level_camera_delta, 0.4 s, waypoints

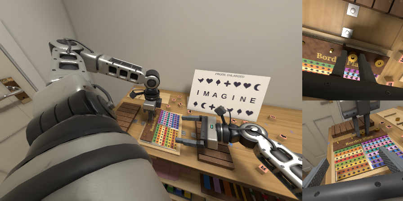R 127 347 258, -85 34 39, 42 0 91, 110. L 2 386 363, 0 100 0, 25 0 97, 26. Base. Head 57 38. Camera 432, 0 62 79, 100 0 0

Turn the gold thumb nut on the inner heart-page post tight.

L500500500500500500488 B500500500
